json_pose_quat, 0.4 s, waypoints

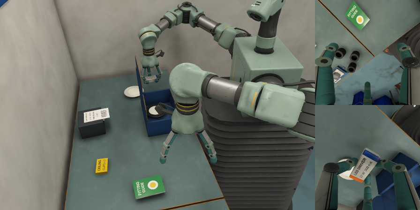R 480 -282 93, 1 0 -100, -28 96 0, 43, tips 0 -34 147, 22 14 146, -23 14 145. L 320 356 236, 0 0 -100, 0 -100 0, 142, tips 0 82 147, 71 -41 147, -71 -41 147. Base. Camera 348 885 796, 8 -80 -60, -100 -4 -7
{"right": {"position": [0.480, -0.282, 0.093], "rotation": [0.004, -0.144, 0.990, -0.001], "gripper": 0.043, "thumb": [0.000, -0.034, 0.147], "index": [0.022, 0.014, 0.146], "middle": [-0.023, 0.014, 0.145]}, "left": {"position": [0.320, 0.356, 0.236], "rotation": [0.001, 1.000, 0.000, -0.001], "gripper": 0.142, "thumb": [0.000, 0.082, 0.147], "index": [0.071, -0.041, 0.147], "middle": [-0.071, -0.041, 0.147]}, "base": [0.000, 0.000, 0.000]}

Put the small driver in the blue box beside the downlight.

{"right": {"position": [0.446, -0.173, 0.121], "rotation": [-0.001, -0.132, 0.991, 0.000], "gripper": 0.025, "thumb": [0.000, -0.021, 0.143], "index": [0.014, 0.008, 0.142], "middle": [-0.014, 0.008, 0.142]}, "left": {"rotation": [0.001, 1.000, 0.000, 0.000]}}
